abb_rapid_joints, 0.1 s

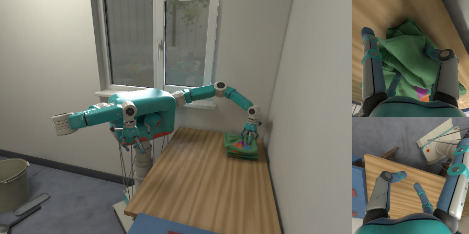R joints 86 70 -56 127 108 -98 -26, 350 -230 998, 0 0 -100, -23 97 0, 26, tips 0 -20 123, 96 0 108, 0 20 123, -96 0 108. L joints 95 85 -117 68 -57 69 31, 467 592 873, 0 -6 -100, 76 65 -4, 58, tips 0 42 123, 86 0 117, 0 -29 120, -89 0 115. Torso joints 371. Base. Camera 1249 -574 1560, -76 53 -38, 56 83 3
T_ROB_R: MoveAbsJ [85.7,70.4,-56.2,127.2,108.2,-97.8,-25.5], vmax, fine, tool0;
T_ROB_R: g_MoveTo 25.8;
T_ROB_R: Set_thumb [0.0,-19.5,123.2];
T_ROB_R: Set_index [96.2,0.0,108.4];
T_ROB_R: Set_middle [0.0,19.7,123.2];
T_ROB_R: Set_ring [-96.1,0.0,108.4];
T_ROB_L: MoveAbsJ [94.8,84.8,-117.1,68.1,-56.8,68.7,30.7], vmax, fine, tool0;
T_ROB_L: g_MoveTo 57.9;
T_ROB_L: Set_thumb [0.0,42.4,122.9];
T_ROB_L: Set_index [86.3,0.0,116.6];
T_ROB_L: Set_middle [0.0,-29.0,120.4];
T_ROB_L: Set_ring [-89.0,0.0,114.6];
Set_torso [370.7];
Set_base [0.0,0.0,0.0];

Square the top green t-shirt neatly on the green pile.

T_ROB_R: MoveAbsJ [85.7,70.4,-56.1,127.2,108.3,-97.9,-25.5], vmax, fine, tool0;
T_ROB_R: g_MoveTo 26.0;
T_ROB_R: Set_thumb [0.0,-20.1,123.4];
T_ROB_R: Set_index [96.7,0.0,108.8];
T_ROB_R: Set_middle [0.0,19.4,123.2];
T_ROB_R: Set_ring [-95.8,0.0,108.6];
T_ROB_L: MoveAbsJ [94.8,85.3,-117.5,69.9,-57.5,67.7,31.6], vmax, fine, tool0;
T_ROB_L: g_MoveTo 14.3;
T_ROB_L: Set_thumb [0.0,16.3,115.9];
T_ROB_L: Set_index [85.6,0.0,116.9];
T_ROB_L: Set_middle [0.0,-10.2,113.6];
T_ROB_L: Set_ring [-83.0,0.0,118.6];
